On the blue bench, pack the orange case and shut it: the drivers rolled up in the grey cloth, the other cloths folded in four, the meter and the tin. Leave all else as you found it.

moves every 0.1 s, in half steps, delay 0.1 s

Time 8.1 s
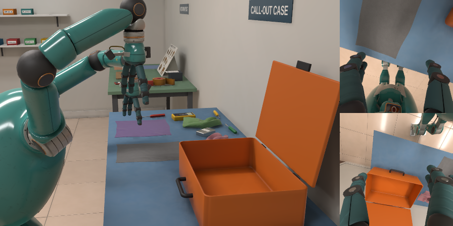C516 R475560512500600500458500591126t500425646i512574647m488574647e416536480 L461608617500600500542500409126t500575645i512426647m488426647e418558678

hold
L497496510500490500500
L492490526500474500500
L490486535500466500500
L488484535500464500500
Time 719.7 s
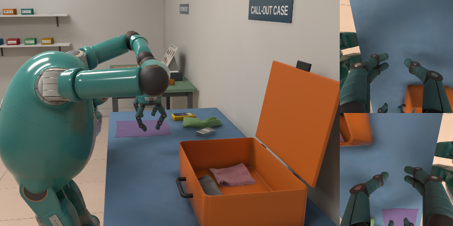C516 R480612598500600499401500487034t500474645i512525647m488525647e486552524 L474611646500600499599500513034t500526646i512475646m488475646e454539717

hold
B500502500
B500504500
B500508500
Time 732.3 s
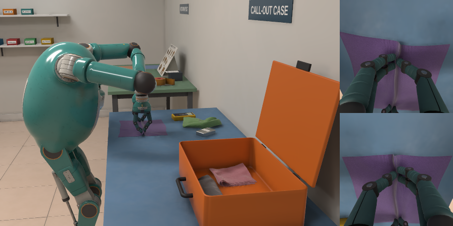C516 R464648702500600500401500487000t500493647i512509647m488509647e473574629 L459648750500600500599500513000t500508646i512492647m488492647e446561817

R500474500 L498472500
R500472500 L500474500
R500472500 L500472500
R498476500 L500472500
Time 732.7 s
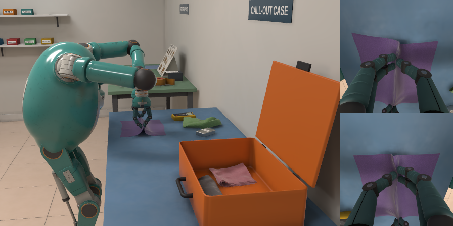C516 R465641702500600500401500487000t500493647i512508647m488509647e473571629 L459641750500600500599500513000t500508646i512492647m488492647e445558818

R498486500 L498484500
hold
hold
hold
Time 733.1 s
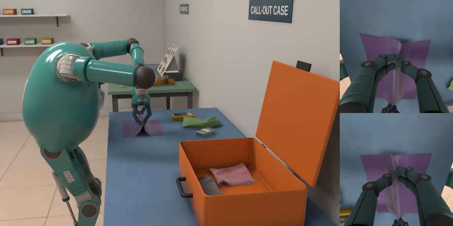C516 R464639702500600500401500487000t500493647i512508647m488509647e473569628 L458638750500600500599500513000t500508646i512492647m488492647e444555819

R502484500 L502484500
R502468500 L502468500
R500462500 L500462500e494470504
R500464500 L500464500
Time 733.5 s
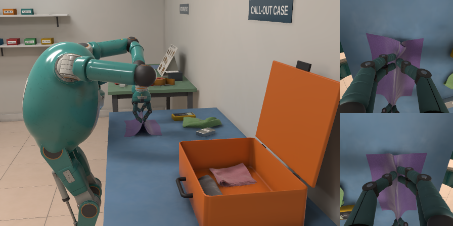C516 R464634702500600500401500487000t500493647i512508647m488509647e474567628 L459634750500600500599500513000t500507646i512492647m488493646e444553819

R500464500 L502462500
R500464502500500502500 L500464500
R500462502 L500462500
R502462500 L502464500
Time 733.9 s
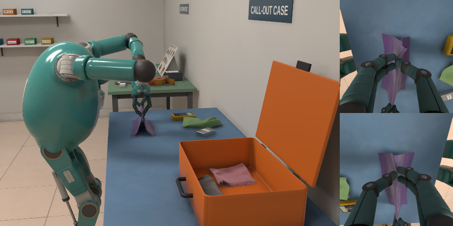C516 R465626703500600500401500487000t500493647i512508647m488509647e474562628 L459625750500600500599500513000t500507646i512492647m488493646e442548820

R508466500 L508466500
R516470501 L514468503
R518470503 L520470503
R518470503 L520470503
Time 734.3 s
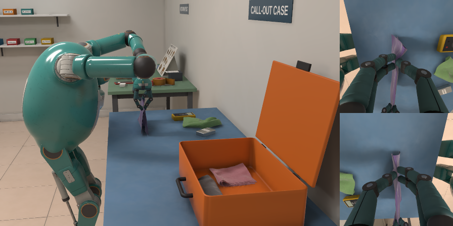C516 R467618703500600500401500487000t500493647i512508647m488510647e474558628 L461618750500600500599500513000t500507645i512491647m488492647e441544820

R518470503e498476500 L518470503
R518472501 L518472503
R510484501 L512484501
hold
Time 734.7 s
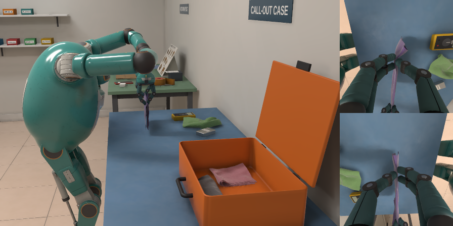C516 R471612703500600500401500487000t500493647i512508647m488510647e473553628 L465612750500600500599500513000t500506645i512491647m488492647e440540820

R500500500 L500500500
hold
R500500500
hold
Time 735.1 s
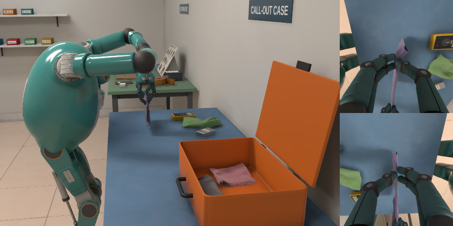C516 R471612703500600500401500487000t500493647i512508647m488510647e473553628 L465611750500600500599500513000t500506645i512491647m488493647e440540820

hold
hold
hold
hold
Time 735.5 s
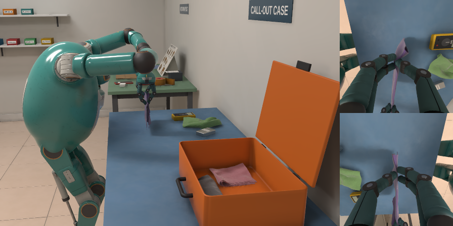C516 R471612703500600500401500487000t500493647i512508647m488510647e473553628 L465612750500600500599500513000t500505645i512492647m488493646e440540820

hold
B500498500
B500494500
B500490500
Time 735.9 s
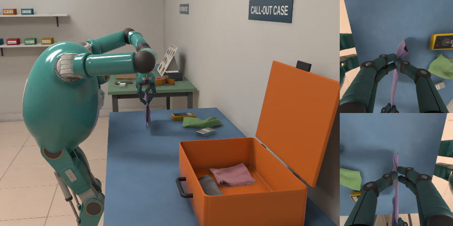C516 R471612703500600500401500487000t500494646i512509648m488510647e473553628 L465612750500600500599500513000t500505645i512492647m488493646e440540819

B500487500
B500483500
B500480500
B500477500
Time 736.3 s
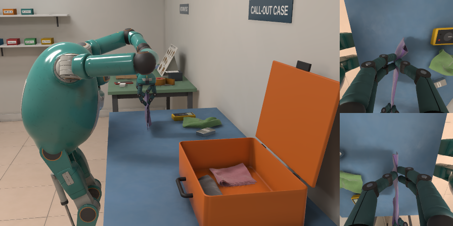C516 R472612697500600500401500487000t500494646i512509648m488510647e474553622 L466612744500600500599500513000t500505645i512492647m488493646e441540814

B500474500
B500471500
B500469500
B501467500
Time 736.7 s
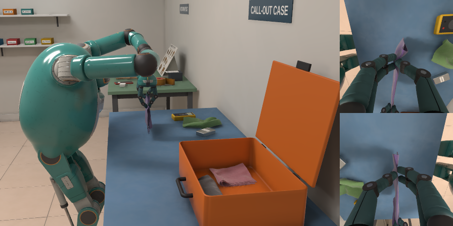C516 R473612685500600500401500487000t500494646i512509648m488510647e476553611 L468612732500600500599500513000t500505645i512492647m488493646e442540803

B501465500
B500464499
B500463499
B500462500
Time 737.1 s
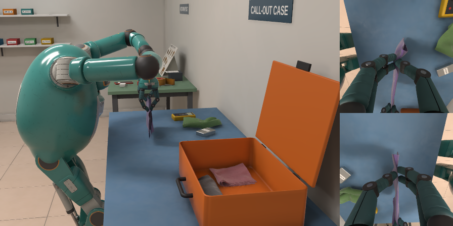C516 R475612669499600500401499487000t500494646i512509648m488510647e478553596 L470612716500600500599500513000t500505645i512492647m488493646e445540788

B500462500
B500462500
B500462500
B500463500
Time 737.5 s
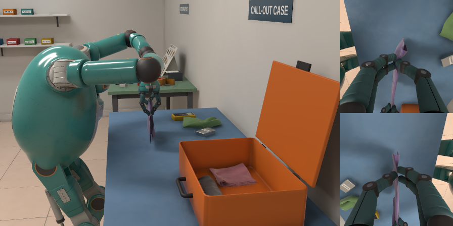C516 R478612652500600500401500487000t500494646i512509648m488510647e480553579 L472612699500600500599500513000t500505645i512492647m488493646e447540771

B500465500
B501466500
B501468500
B500470500
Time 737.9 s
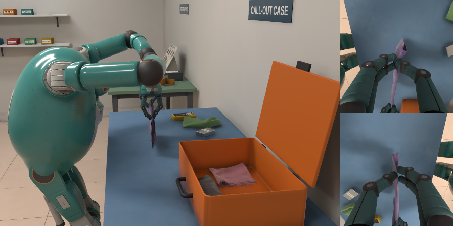C516 R480612637500600500401500487000t500494646i512509648m488510647e482553564 L474612684500600500599500513000t500505645i512492647m488493646e449540755

B500472500
B500475500
B500478500
B500481500
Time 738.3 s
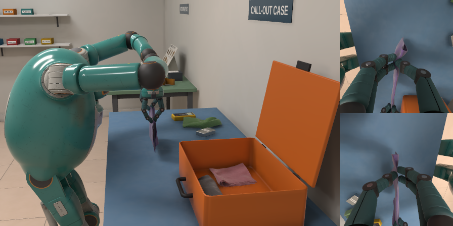C516 R481612625500600500401500487000t500494646i512509648m488510647e484553551 L476611672500600500599500513000t500505645i512492647m488493646e451540743

B500484500
B500488500
B500492500
B500495500
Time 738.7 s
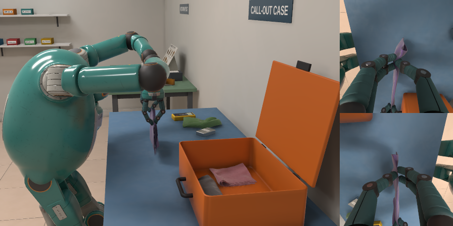C516 R482612619500600500401500487000t500494646i512509648m488510647e485553544 L477612666500600500599500513000t500505645i512492647m488493646e452540736

hold
hold
hold
hold
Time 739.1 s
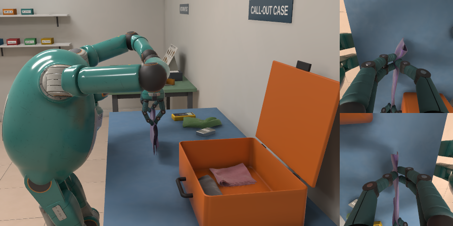C516 R482612618500600500401499487000t500494646i512508647m488510647e485553543 L477612665500600500599500513000t500505645i512492647m488493646e452540734

hold
hold
hold
hold
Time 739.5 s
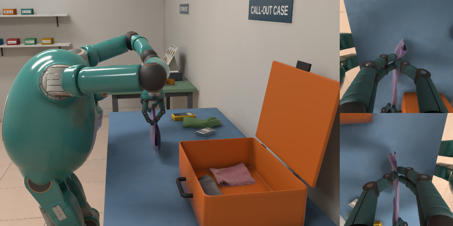C516 R482612618500600500401500487000t500495646i512508647m488510647e485553543 L477612665500600500599500513000t500505645i512493647m488493646e452540734

hold
R522500501500500494500 L520500503500500494500
R542502505501500486500 L542502507503500486500
R550502507501500484500 L550502507503500484500
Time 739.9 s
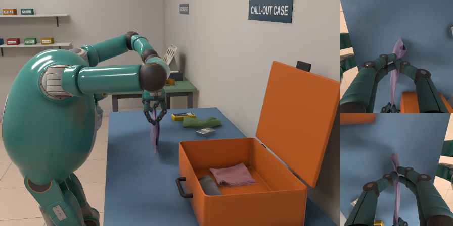C516 R485612619503600500401503487000t500495646i512508647m488510647e485553543 L480612665503600500599497513000t500505645i512493647m488493646e452540734

R552502505503500482500 L550502507501500484500
R552500505503500482500 L550502507501500482500
R550500505501500482500 L550500507503498482500
R552502507501500482500 L550500509503498484500
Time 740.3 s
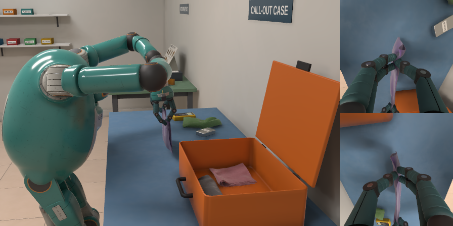C516 R497612620515599502402515487000t500495646i512508647m488510647e485553544 L491612666515599502598485513000t500505645i512493647m488493646e453541734

R552502505503500484500 L552502509503500484500
R550504505503500484500 L550506507503500482500
R550506505503500482500 L548506507501500482500
R550508505503500482500 L548508509501500482500e504502496
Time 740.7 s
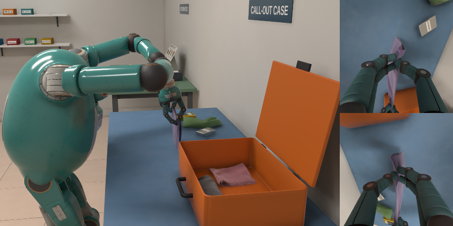C516 R507613622527596504405527487000t500495646i512508647m488510647e485553545 L502613668527596504595473513000t500504645i512493647m488493646e454543732

R550508505501500482500 L550508509503500482500
R548510503501500482500 L550508509503500482500
R546508503503500482500e500500502 L546508509503500482500
R532514502e500504502 L532514506
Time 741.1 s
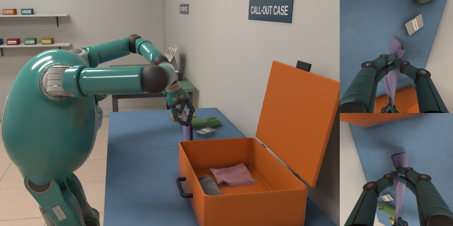C516 R518615623539592505409539488000t500495646i512508647m488510647e486555546 L513614669539592505591461512000t500504645i512493647m488493646e456544731

R518520501500500496500 L516520503500498496500
R510524499 L510524505
R506522498 L506522504
R496520498 L494520502
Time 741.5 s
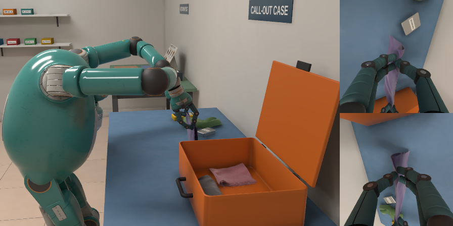C516 R522619624541591506410542488000t500496646i512508647m488510647e486557546 L516619670542591505590458512000t500504645i512493647m488493646e457547730

R484518495 L482518499
R476516495 L476516499
R474514492 L476514499
R474514492 L474514498
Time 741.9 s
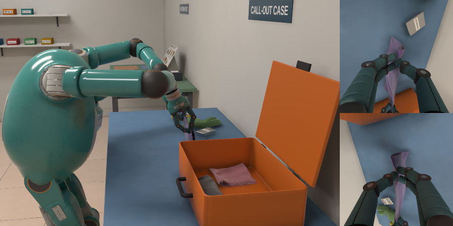C516 R518623623542591506410542488000t500496646i512508647m488510647e486559546 L512622669542591505590458512000t500504645i512493647m488493646e457549731

R476514495 L474514498
R476514495 L474512498
R474512494 L474512498
R474512494 L474512498
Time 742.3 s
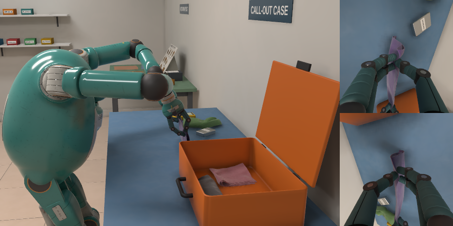C516 R512626622542591506410542488000t500496646i512508647m488510647e486561545 L507625668542591505590458512000t500504645i512493647m488493646e456550732

R474514494 L474514500
R472516494 L472516500e498502502
R472520494 L472520498
R472522492 L472520498
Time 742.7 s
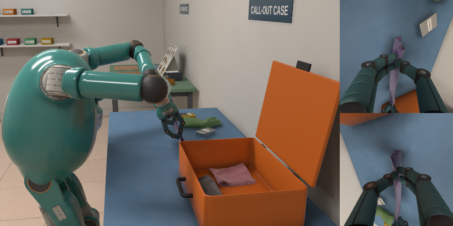C516 R507628622542591506410542488000t500496646i512508647m488510647e485563544 L501628668542591505590458512000t500504645i512493647m488493646e456551733

R472522492 L472522498
R472520494 L472522498
R472522494e500508502 L472522498
R474524494 L472522498
